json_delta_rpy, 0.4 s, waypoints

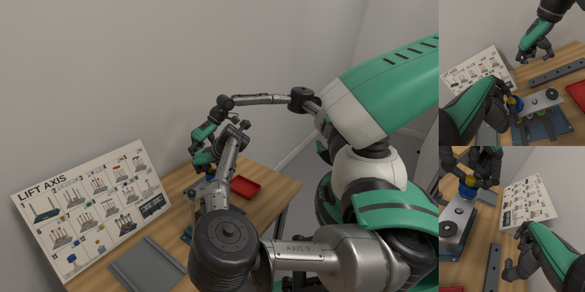R 539 -225 964, 0 -1 -100, 71 70 -1, 31, tips 16 15 107, 16 79 108, 6 43 74, -10 40 66, -22 39 59. L 465 -75 1000, -3 -17 -99, -96 29 -2, 4, tips 17 -33 106, 18 -60 108, 6 -45 63, -10 -43 56, -22 -42 51. Base. Camera 273 554 1498, 22 -83 -51, -97 -26 1

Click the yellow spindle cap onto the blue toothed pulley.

{"right": {"position": {"x": 0.2, "y": 0.2, "z": -0.3}, "thumb": {"thumb_x": -0.1, "thumb_y": -0.2, "thumb_z": -0.1}, "index": {"index_x": 0.1, "index_y": 0.3, "index_z": -0.1}, "middle": {"middle_x": 0.0, "middle_y": 0.1, "middle_z": -0.2}, "ring": {"ring_x": -0.1, "ring_y": 0.0, "ring_z": 0.1}, "little": {"little_x": 0.6, "little_y": 0.0, "little_z": -0.1}}, "left": {"position": {"x": 0.1, "y": 1.1, "z": 12.9}, "rotation": {"roll": 0.0, "pitch": 0.0, "yaw": 0.5}, "grip": 0.07, "thumb": {"thumb_x": -0.1, "thumb_y": 2.2, "thumb_z": 0.2}, "index": {"index_x": -0.2, "index_y": -1.1, "index_z": 0.0}, "middle": {"middle_x": 0.0, "middle_y": 0.0, "middle_z": -0.1}, "ring": {"ring_x": -0.2, "ring_y": 0.1, "ring_z": -0.3}, "little": {"little_x": 0.7, "little_y": 0.9, "little_z": 0.8}}, "base": {"forward": 0.1, "left": 0.0, "turn_left": 0.0}}
